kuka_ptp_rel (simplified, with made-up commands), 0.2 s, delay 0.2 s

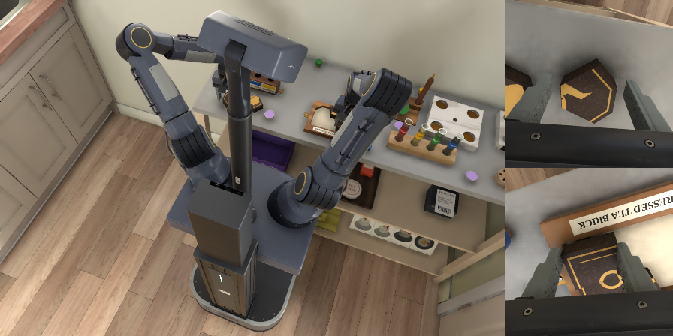R joints -13 24 -14 111 -20 48 25, 420 -221 956, 0 0 -100, 19 98 0, 55. L joints 44 34 55 116 -56 62 48, 400 230 938, 0 0 -100, -8 100 0, 74. Torso joints 538. Base. Camera -478 -198 2045, 48 18 -86, 36 -93 1

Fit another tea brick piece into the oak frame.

R: PTP_REL {A1 0.12, A2 0.18, A3 -0.05, A4 0.15, A5 -0.04, A6 -0.37, A7 -0.03}
R: GRIP(48.9)
L: GRIP(51.6)
